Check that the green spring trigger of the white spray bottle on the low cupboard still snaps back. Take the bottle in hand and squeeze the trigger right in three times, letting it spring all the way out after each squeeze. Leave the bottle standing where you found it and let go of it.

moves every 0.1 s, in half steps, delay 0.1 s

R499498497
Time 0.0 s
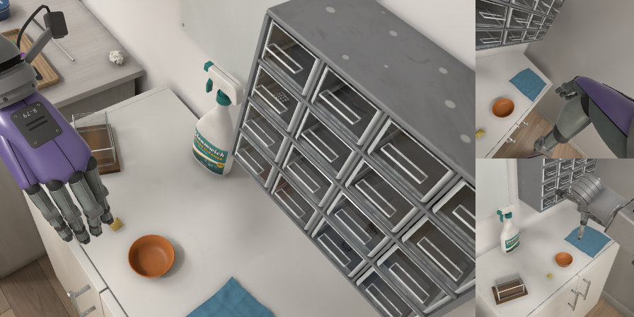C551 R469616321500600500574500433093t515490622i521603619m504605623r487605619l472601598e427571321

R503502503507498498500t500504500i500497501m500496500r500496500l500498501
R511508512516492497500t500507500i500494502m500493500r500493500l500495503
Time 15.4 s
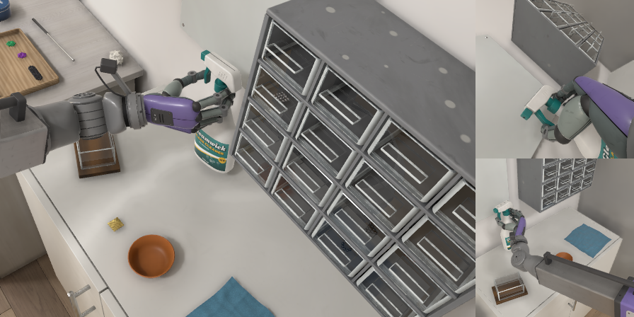C551 R514637396568494573572488432054t514514622i518583623m504582623r488581620l473580607e443639360

R507514485514500515500
R503512492506500506500
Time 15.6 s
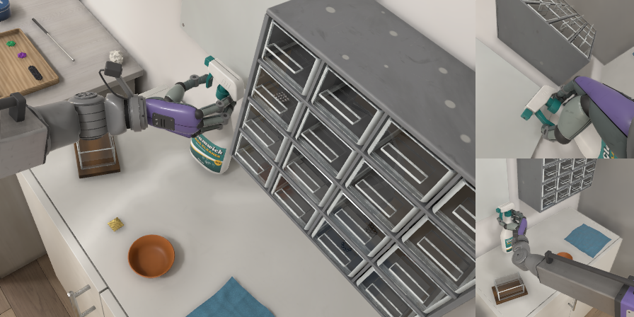C551 R515639394568494573573498432054t514514622i518583623m504582623r488581620l473580607e444638359

R501510496
R501508498
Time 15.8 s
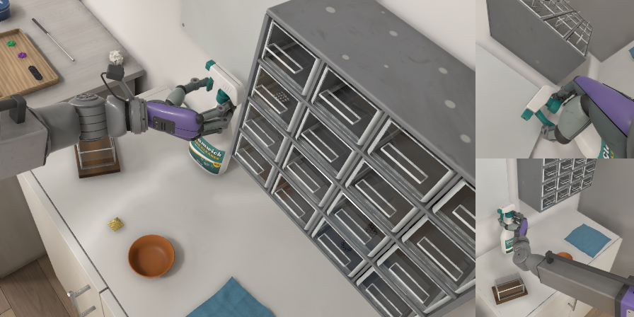C551 R515640394568494573573500432054t514514622i519583623m504582623r488581620l473580607e444639359

R500506500
R502508501
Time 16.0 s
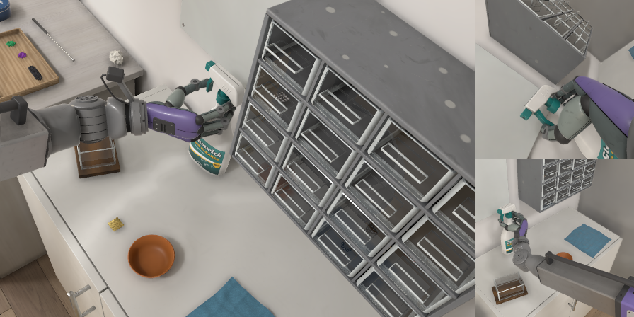C551 R515641394568494573573500432053t515514622i520583623m504581623r488581620l473580607e444640359

hold
Ri500496500m501500499
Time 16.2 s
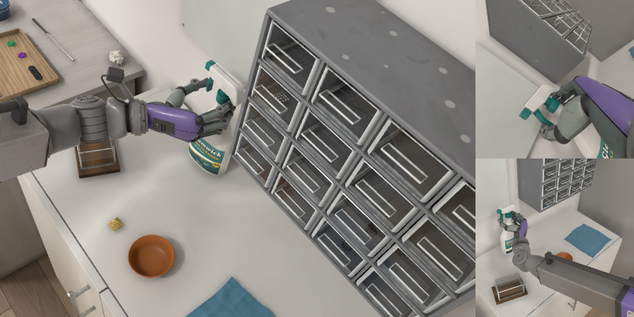C551 R515641394568494573573500432053t516514622i521583623m504581623r488581620l474581607e444640359

hold
hold
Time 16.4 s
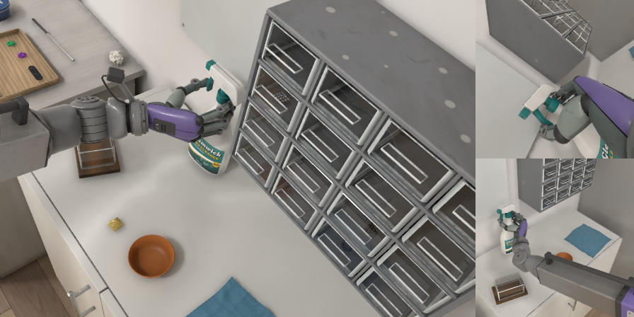C551 R515641394568494573573499432053t517514622i521582623m504581622r488581620l474581607e444640359

R496506499t499504500i500498500l499500500
R492512497t499500500i499500500m499500501r500501500l501500500
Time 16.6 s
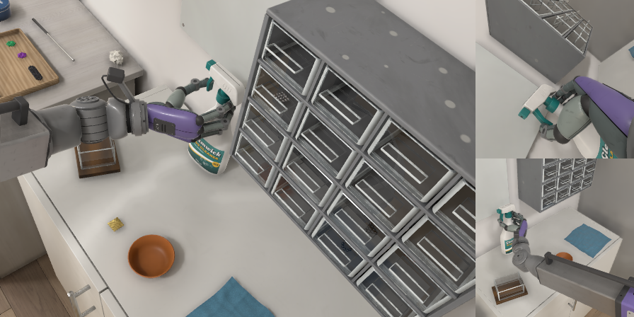C551 R515641394568494573573500432053t517514622i521582623m505581622r488581620l474581607e444640359

R490516499t499499500i500501500l500501500
R492516497m499501501
